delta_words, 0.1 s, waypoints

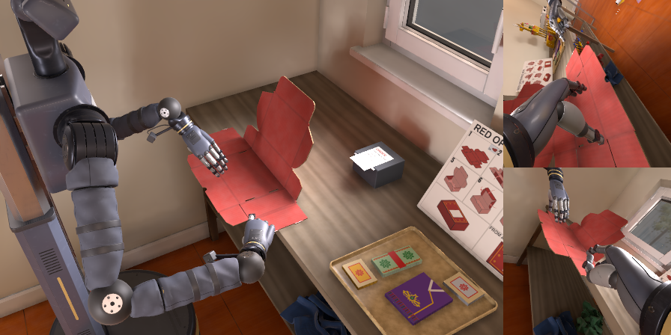R -34 1007 930, 8 85 51, 13 -52 85, 0, tips 33 78 95, 29 110 121, 5 40 64, -9 38 59, -22 37 55. L -184 1001 1265, 35 91 22, -53 0 85, 96, tips 15 12 123, 21 -106 124, 4 -107 125, -13 -107 122, -28 -104 102. Base. Camera 1808, -3 63 78, 100 5 0

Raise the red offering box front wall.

R left 85 down 40 away 27 tipaway 9 cw 6t501500500m500500500r500500500l500500500 L right 89 away 24 tipright 1t500500501i501500500m500500500 B499500500
